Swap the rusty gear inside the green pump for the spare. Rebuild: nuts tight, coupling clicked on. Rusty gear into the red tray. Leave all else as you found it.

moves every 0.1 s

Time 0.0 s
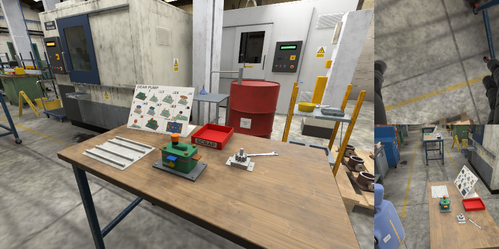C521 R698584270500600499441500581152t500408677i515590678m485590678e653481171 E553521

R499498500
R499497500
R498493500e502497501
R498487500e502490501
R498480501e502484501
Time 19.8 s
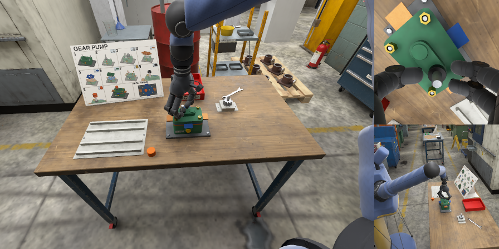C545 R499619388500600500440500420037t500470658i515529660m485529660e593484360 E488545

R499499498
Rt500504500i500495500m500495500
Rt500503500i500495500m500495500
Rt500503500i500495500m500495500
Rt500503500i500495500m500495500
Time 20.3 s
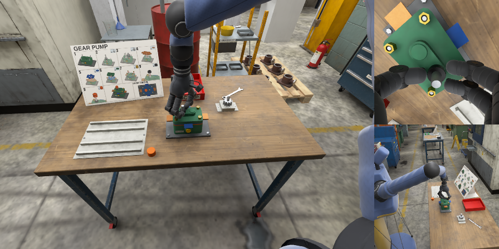C545 R499619388500600500440500420024t500475659i515522660m485521660e593484360 E488545

Rt500503500i500495500m500495500
Rt500501500i500495500m500495500
Rt500499500i500495500m500495500
Rt500500499i500499500m500500499
Rt500503498i500499499m500500499
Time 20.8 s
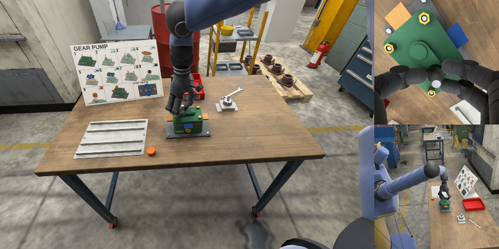C545 R499619388500600500440500420018t500475659i515516661m485516660e593484360 E488545

Rt500505498m500500499
Rt500504499
Rt500504499i500497498m500497499
hold
hold
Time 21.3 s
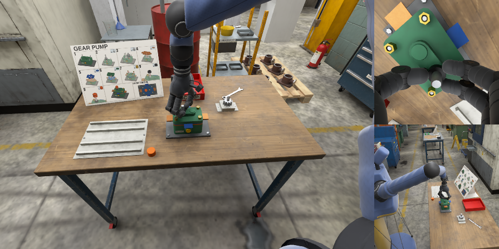C545 R499619388500600500440500420017t500477658i515517660m485517660e593484360 E488545

R499496498i500497499
R499493498
R499486499
R499479498
R498472497e502486491
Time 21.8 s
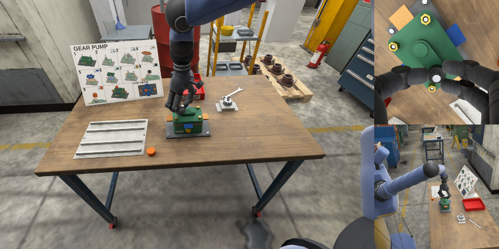C545 R500614388500600500440500420017t500477658i515517660m485517660e595482358 E488545

R496469492e500482489
R489473475
R481481457
R477499447e485496501
R477515446e479503507
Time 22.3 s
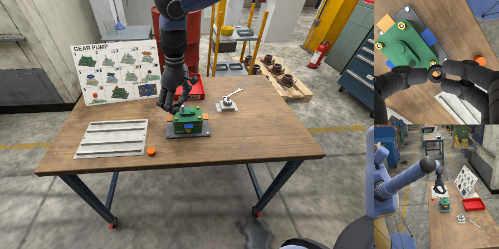C545 R493604373500600501440500420016t500478658i515517660m485517660e591474355 E488545

R480532452e476514515
R483543460e475523521
R488549470e476529523
R491549478e479532522
R495545487e485532519
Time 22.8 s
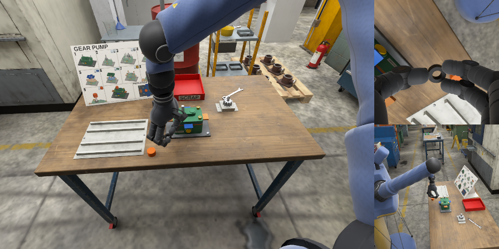C545 R486624356500600500440500420016t500478658i515516660m485517660e578484364 E488545

R498540492
R499533496
R499527498500500500500
R499520499
R499513499
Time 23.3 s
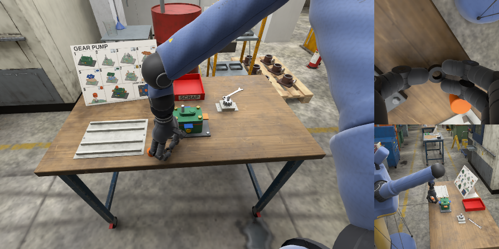C545 R485642353500600500440500420016t500478658i515516660m485517660e572496371 E488545

R499506499
hold
hold
Rt500501500i500499499m500498499
R499501499t500501500i500499500m500500501
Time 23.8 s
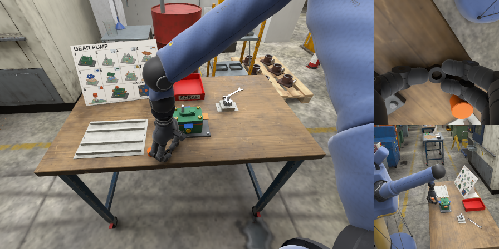C545 R485645353500600500440500420016t500477658i515516660m485517660e572498371 E488545

Rt500499500i500502500m500502500
Rt500497499i500503500m500503500
Rt500496499i500505500m500504499
Rt500492500i500511500m500510500
Rt500495500
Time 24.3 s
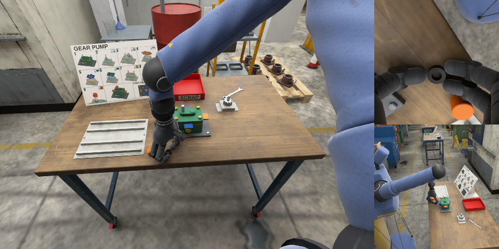C545 R485645353500600500440500420024t500474658i515520660m485520660e572498372 E488545

R500495499e502496498
R500489499
R499483499t500500501
R499479499
R499482499
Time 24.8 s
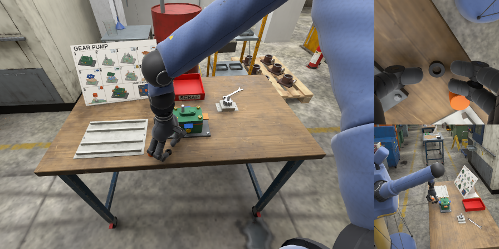C545 R485639353500600500440500420036t500470659i515528660m485528660e574493369 E488545

hold
R499497499
hold
hold
R499489498t500493502i500508504m500508504
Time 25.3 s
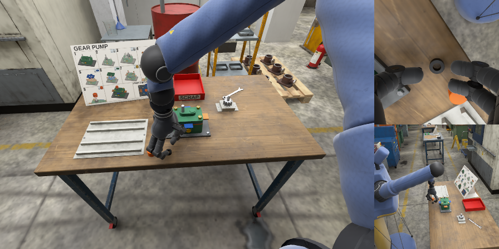C545 R485637353500600500440500420036t500470659i515528660m485528660e574492369 E488545

R499478499t500490509i500517516m500517516e507487493
R496466501501503499500t500479517i500522517m500522517e504476488
R493459504502508498500t500473515i500526512m500526512e499472485
R486456511504517496500t500471508i500522504m500523504e488472486
R481457518505524495500t500472502i500525501m500526501e477474487
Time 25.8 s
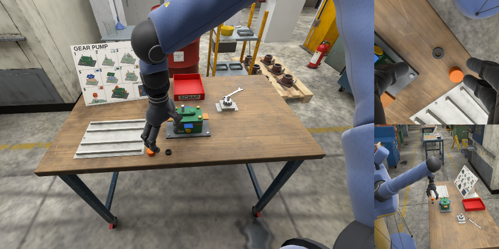C545 R482621356503600503431504428098t500439677i515559678m485559678e573480363 E488545

R478468523505527493500t500473499i500525500m500525500e465480491
R479481526505528492500t500481500i500523500m500522500e460490496
R482493527504529492500t500489501i500516500m500515500e458500501
R485500528504529492500t500494500m500507500e459506504
R488508527503527492500t500496499i500502500m500502500e461513507
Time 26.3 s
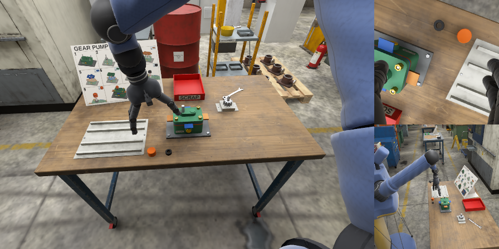C545 R474612370518598505406519472152t500410678i515591678m485591678e554476361 E488545

R492514523502523492500t500498499e465518508
R496518513501514495500e477518508
R498517505501506498500
R500511499
hold
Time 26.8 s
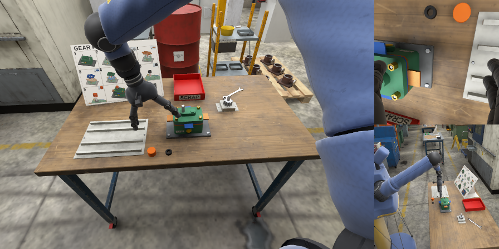C545 R472620377526597501404526495152t500408677i515591678m485590678e544482364 E488545

hold
hold
R499508495501500500500
R499516492
R501514500
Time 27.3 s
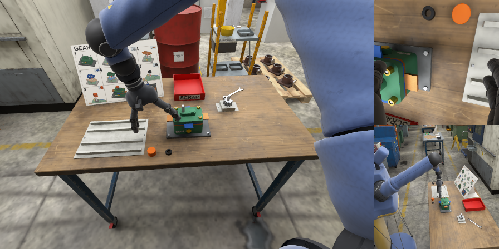C545 R472622376526597502404526495152t500408676i515591678m485590678e543485365 E488545

R502505512
R496499518
R490497517t500506503
R493489504t500509504e497494497
R500483489t500510505e506488494
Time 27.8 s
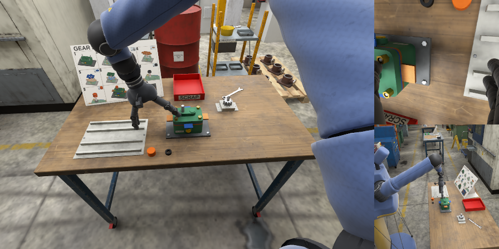C545 R471623381526596501404526495152t500404675i515591678m485590678e542485365 E488545

R503493479t500509504e507495498
R503511480t500503501e502509505
R502513496t500498499e499510506
R501507511
R495500519
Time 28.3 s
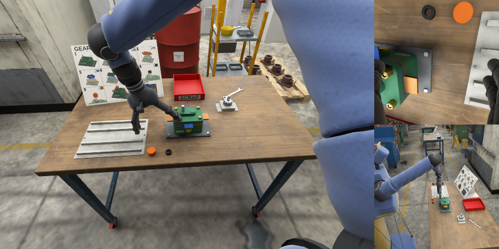C545 R473625376527596502404527495152t500406676i515591678m485590678e543485366 E488545

R490498518t500505502
R493489505t500509504
R500483490t500511505
R503494480t500509504
R502510481t500503501
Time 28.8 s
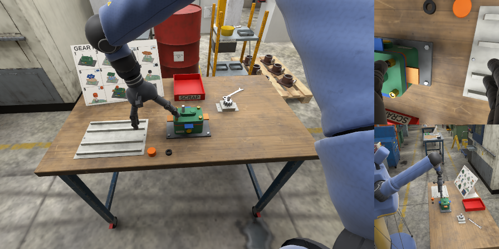C545 R472621377526597502404526495152t500411678i515591678m485590678e544484365 E488545

R502513495t500498499e498509504
R501507512e500506503
R496501520e498504502
R490498518
R494489505t500509504
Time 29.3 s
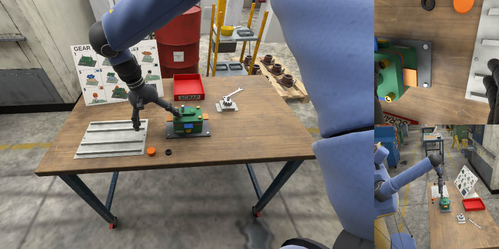C545 R471624381526596501404526496152t500401673i515591678m485590678e542486366 E488545

R501481493t500511505
R504483490t500510505
Rt500503502
R500498499t500498499
Rt500496498
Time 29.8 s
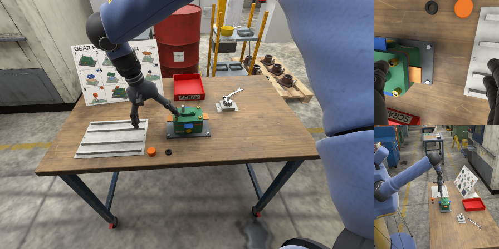C545 R472619379526597502404526495152t500411678i515591678m485590678e545483364 E488545

hold
hold
R499509489
R499518484
R501516494
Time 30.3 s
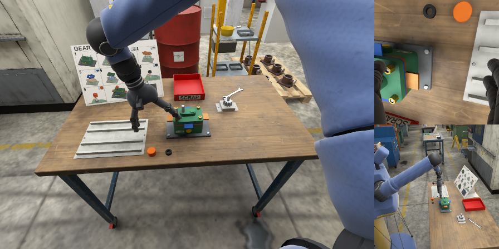C545 R472623376526597502404526495152t500405675i515591678m485590678e544485365 E488545

R501506510e500505503
R496500518t500504502e497502501
R490497517t500507503e493502500
R493489504t500510505e499497498
R500483490t500512505e509491496
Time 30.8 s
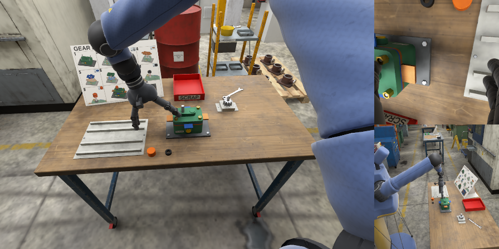C545 R471623381526596501404526495152t500403674i515591678m485590678e542485365 E488545

R504493480t500510504e507496499
R503510480500501500500t500506502e501508504
R502513495t500500501e499511506
R501508511t500501501e502509505
R496500520e499505503
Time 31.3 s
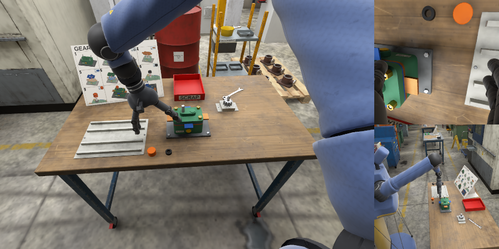C545 R473625377527596501404527496152t500409677i515591678m485590678e543486366 E488545

R491497520t500501500e495503501
R493489507e499495497
R499483491t500509504
R502493480t500509503
R502510480t500505502
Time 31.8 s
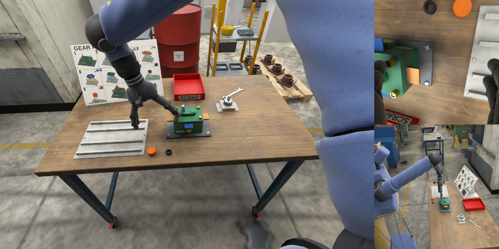C545 R472621377526597502404526495152t500410677i515591678m485590678e544483364 E488545

R502513495t500499500
R501507512
R496500520
R491497518
R493489505t500508503
